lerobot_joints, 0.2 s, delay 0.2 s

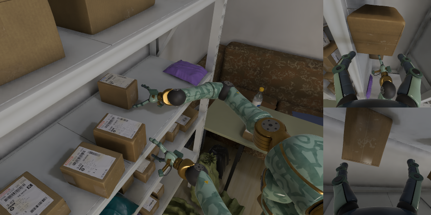R joints 80 88 -67 108 26 -60 -41, 441 -478 86, 79 -56 -23, 48 81 -33, 83, tips 0 -54 94, 0 54 94. L joints 100 7 -100 97 0 -37 -76, 435 -211 62, 62 -79 -6, 5 -3 100, 70, tips 0 40 96, 0 -41 97. Torso joints 558. Camera 513 251 640, -17 -74 -65, -97 23 0
{"right_j1.pos": 79.8, "right_j2.pos": 87.8, "right_j3.pos": -66.9, "right_j4.pos": 107.8, "right_j5.pos": 25.8, "right_j6.pos": -60.2, "right_j7.pos": -41.1, "right_grip.pos": 100, "right_thumb_x.pos": 0.0, "right_thumb_y.pos": -54.4, "right_thumb_z.pos": 93.7, "right_index_x.pos": 0.0, "right_index_y.pos": 53.8, "right_index_z.pos": 94.4, "left_j1.pos": 100.5, "left_j2.pos": 6.8, "left_j3.pos": -100.2, "left_j4.pos": 97.3, "left_j5.pos": 0.0, "left_j6.pos": -37.5, "left_j7.pos": -76.1, "left_grip.pos": 84, "left_thumb_x.pos": 0.0, "left_thumb_y.pos": 40.4, "left_thumb_z.pos": 96.3, "left_index_x.pos": 0.0, "left_index_y.pos": -40.7, "left_index_z.pos": 97.0, "t1.pos": 558.0}

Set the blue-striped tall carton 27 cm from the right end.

{"right_j1.pos": 78.6, "right_j2.pos": 87.8, "right_j3.pos": -66.2, "right_j4.pos": 102.1, "right_j5.pos": 31.6, "right_j6.pos": -59.6, "right_j7.pos": -29.8, "right_grip.pos": 100, "right_thumb_x.pos": 0.0, "right_thumb_y.pos": -59.4, "right_thumb_z.pos": 90.7, "right_index_x.pos": 0.0, "right_index_y.pos": 58.8, "right_index_z.pos": 91.4, "left_j1.pos": 101.0, "left_j2.pos": 4.3, "left_j3.pos": -99.8, "left_j4.pos": 100.1, "left_j5.pos": 0.6, "left_j6.pos": -42.2, "left_j7.pos": -76.3, "left_grip.pos": 84, "left_thumb_x.pos": 0.0, "left_thumb_y.pos": 40.4, "left_thumb_z.pos": 96.3, "left_index_x.pos": 0.0, "left_index_y.pos": -40.6, "left_index_z.pos": 97.1, "t1.pos": 558.0}
